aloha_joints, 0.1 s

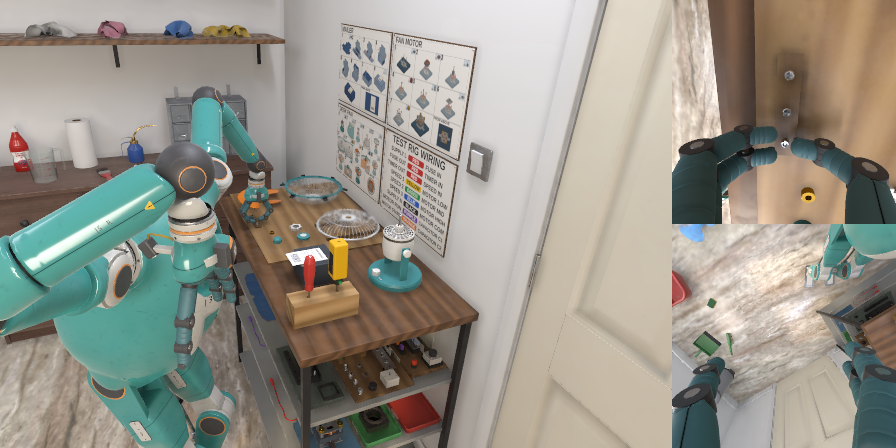R joints 7 113 45 109 126 -113 -51, 298 -380 380, 2 0 -100, 0 100 0, 126, tips 0 -75 146, 12 74 147, -12 74 147. L joints 66 137 -123 106 -55 35 -14, 36 647 24, -4 -2 -100, 85 53 -4, 12, tips 0 15 130, 12 -14 131, -12 -14 131. Torso joints 463. Base. Camera 557 -901 821, -12 89 -44, 99 15 3
[1.153, 2.391, -2.144, 1.851, -0.963, 0.610, -0.237, 0.10, 0.000, 0.015, 0.130, 0.012, -0.014, 0.131, -0.012, -0.014, 0.131, 0.115, 1.974, 0.782, 1.902, 2.194, -1.970, -0.885, 1.00, 0.000, -0.075, 0.146, 0.012, 0.074, 0.147, -0.012, 0.074, 0.147, 0.463, 0.000, 0.000, 0.000]

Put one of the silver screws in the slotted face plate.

[1.165, 2.370, -2.173, 1.839, -0.950, 0.590, -0.246, 0.10, 0.000, 0.016, 0.130, 0.012, -0.015, 0.131, -0.012, -0.014, 0.131, 0.115, 1.973, 0.783, 1.902, 2.194, -1.971, -0.885, 1.00, 0.000, -0.075, 0.146, 0.012, 0.074, 0.147, -0.012, 0.074, 0.147, 0.463, 0.000, 0.000, 0.000]
